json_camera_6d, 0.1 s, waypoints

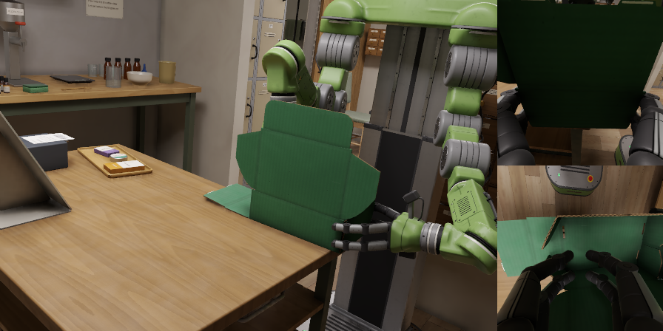R 79 17 1025, 1 98 22, 81 12 -58, 17, tips 19 -17 147, 18 17 147, -18 16 147, -18 -16 147. L 222 124 944, -81 -10 58, 59 -19 79, 126, tips 17 82 140, 18 -83 139, -18 -82 141, -18 82 141. Base. Camera 1277, 9 -95 -30
{"right": {"position": [0.079, 0.017, 1.025], "rotation": [0.593, -0.179, 0.785, 0.805, 0.124, -0.580], "gripper": 0.017, "thumb": [0.019, -0.017, 0.147], "index": [0.018, 0.017, 0.147], "middle": [-0.018, 0.016, 0.147], "ring": [-0.018, -0.016, 0.147]}, "left": {"position": [0.222, 0.124, 0.944], "rotation": [-0.028, -0.977, -0.211, 0.590, -0.186, 0.786], "gripper": 0.126, "thumb": [0.017, 0.082, 0.140], "index": [0.018, -0.083, 0.139], "middle": [-0.018, -0.082, 0.141], "ring": [-0.018, 0.082, 0.141]}, "base": [0.000, 0.000, 0.000]}

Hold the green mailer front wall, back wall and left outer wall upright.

{"right": {"position": [0.042, 0.010, 1.054], "rotation": [0.610, -0.182, 0.772, 0.792, 0.181, -0.583], "gripper": 0.028, "thumb": [0.019, -0.024, 0.147], "index": [0.018, 0.024, 0.147], "middle": [-0.018, 0.023, 0.147], "ring": [-0.018, -0.023, 0.147]}, "left": {"position": [0.222, 0.125, 0.944], "rotation": [-0.039, -0.978, -0.206, 0.590, -0.189, 0.785], "gripper": 0.126, "thumb": [0.016, 0.074, 0.143], "index": [0.019, -0.071, 0.144], "middle": [-0.017, -0.052, 0.150], "ring": [-0.017, 0.049, 0.150]}, "base": [0.000, 0.000, 0.000]}
